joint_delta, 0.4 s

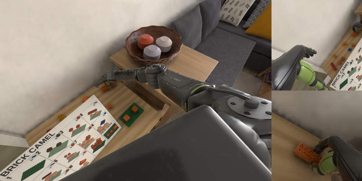R joints 59 8 -95 44 41 -33 53, 617 -48 728, 0 0 -100, 98 20 0, 26, tips 15 25 124, 24 66 125, 7 66 125, -10 40 62, -21 39 57. L joints 60 115 -16 139 112 -78 38, 267 334 1215, 0 0 -100, -100 0 0, 96, tips 15 12 123, 21 -106 124, 4 -106 125, -13 -107 122, -28 -104 102. Torso joints 470. Base. Head -26 58. Camera 84 -28 1424, 48 -23 -85, -44 -90 0

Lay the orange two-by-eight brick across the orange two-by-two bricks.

R528527484562505470526485t503530489i498484495m499485494r500500496l501501498 B500500500
